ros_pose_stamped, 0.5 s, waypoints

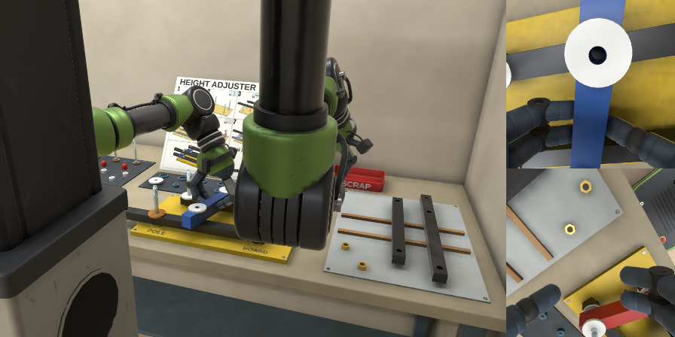R 481 -232 137, -3 2 -100, -86 51 3, 50, tips 0 -34 131, 12 33 133, -12 33 132. L 494 28 46, 1 8 -100, -27 -96 -8, 20, tips 0 18 129, 12 -19 130, -12 -19 130. Base. Camera -315 -298 496, 89 26 -38, 28 -96 2
right_pose: {position: {x: 0.4806, y: -0.2322, z: 0.1366}, orientation: {x: 0.494, y: -0.869, z: -0.017, w: 0.005}}
right_gripper: {position: 0.0503}
right_thumb: {thumb_x: 0.0000, thumb_y: -0.0345, thumb_z: 0.1314}
right_index: {index_x: 0.0115, index_y: 0.0330, index_z: 0.1325}
right_middle: {middle_x: -0.0115, middle_y: 0.0328, middle_z: 0.1321}
left_pose: {position: {x: 0.4935, y: 0.0282, z: 0.0459}, orientation: {x: -0.990, y: 0.135, z: -0.002, w: 0.040}}
left_gripper: {position: 0.0197}
left_thumb: {thumb_x: 0.0000, thumb_y: 0.0182, thumb_z: 0.1291}
left_index: {index_x: 0.0115, index_y: -0.0187, index_z: 0.1303}
left_middle: {middle_x: -0.0115, middle_y: -0.0187, middle_z: 0.1300}
base: {forward: 0.0000, left: 0.0000, turn_left: 0.000}

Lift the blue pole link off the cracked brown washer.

right_pose: {position: {x: 0.4808, y: -0.2315, z: 0.1365}, orientation: {x: 0.494, y: -0.869, z: -0.017, w: 0.005}}
right_gripper: {position: 0.0507}
right_thumb: {thumb_x: 0.0000, thumb_y: -0.0347, thumb_z: 0.1314}
right_index: {index_x: 0.0115, index_y: 0.0333, index_z: 0.1326}
right_middle: {middle_x: -0.0115, middle_y: 0.0329, middle_z: 0.1323}
left_pose: {position: {x: 0.4935, y: 0.0281, z: 0.0464}, orientation: {x: -0.990, y: 0.133, z: -0.005, w: 0.043}}
left_gripper: {position: 0.0382}
left_thumb: {thumb_x: 0.0000, thumb_y: 0.0286, thumb_z: 0.1290}
left_index: {index_x: 0.0115, index_y: -0.0277, index_z: 0.1308}
left_middle: {middle_x: -0.0115, middle_y: -0.0277, middle_z: 0.1305}
base: {forward: -0.0005, left: 0.0001, turn_left: 0.000}
